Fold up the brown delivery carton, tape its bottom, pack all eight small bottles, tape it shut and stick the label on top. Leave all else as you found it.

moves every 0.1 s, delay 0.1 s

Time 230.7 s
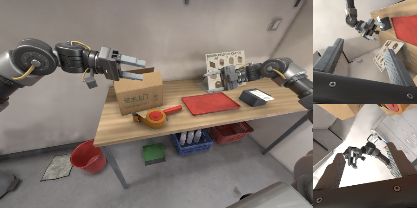C537 R559558366403522494522581446068e636554304 L488532337597522506478581555068e380544291 E483538

hold
hold
R499500500
hold
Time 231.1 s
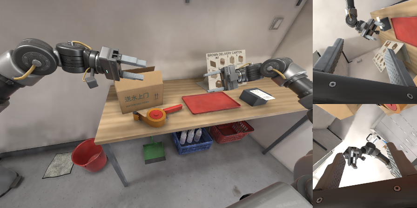C537 R559559365403522494522581445068e637554302 L488533337597522505479581554068e381544289 E483538

hold
hold
hold
hold
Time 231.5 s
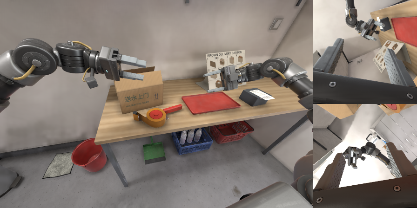C537 R559559365403522494522581445068e637554302 L488533337597522505479581554068e381544289 E483538

hold
R491502499494498503500
R480504498488496506500
R465506496480492509500
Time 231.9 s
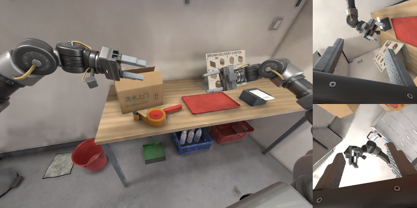C537 R556559365402518490520577440068e635556304 L488533337597522505479581555068e381544289 E483538

R455506495475489510497
R454510497471489504500
R459514500469491495500
R463516500471491487500
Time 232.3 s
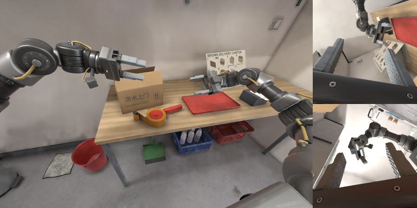C537 R537564364405506471529545416065e625564315 L488533337597522505479581554068e381544289 E483538

R466517499475489482500
R472516499481489478500
R477515498486490476500
R483515498492491474500
